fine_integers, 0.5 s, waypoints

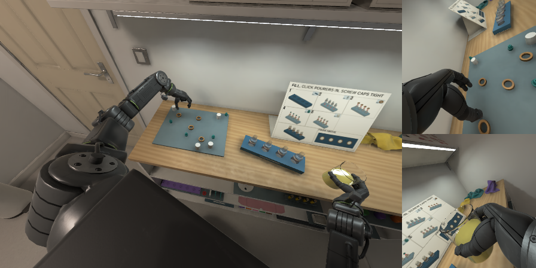R 551 -302 988, 89 38 -26, 40 -92 -1, 62, tips 12 4 105, 17 78 106, 3 79 105, -11 79 102, -23 76 92. L 572 447 962, 0 0 -100, -77 64 0, 50, tips 13 -8 105, 20 -71 105, 5 -71 105, -8 -34 56, -18 -33 50. Base. Head 32 52. Camera 118 39 1473, 52 33 -79, 53 -85 0
55126,-30162,98815,-22649,-4626,-17352,6210,1214,392,10456,1737,7818,10565,302,7906,10532,-1054,7922,10210,-2295,7561,9150,57233,44728,96217,-13273,28443,-38,5046,1277,-754,10481,2011,-7052,10525,476,-7068,10535,-829,-3362,5559,-1803,-3307,4997,0,0,0,5624,9016

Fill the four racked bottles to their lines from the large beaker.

55019,-29992,99015,-22670,-4644,-17355,4704,1358,4194,9669,1664,6007,10565,334,6540,10427,-1016,7224,10236,-2220,7398,9159,57273,44865,96117,-13277,28449,-63,4987,1198,-727,10479,2009,-7071,10526,474,-7086,10538,-834,-3363,5561,-1804,-3310,4944,-3118,13416,38,5619,9015
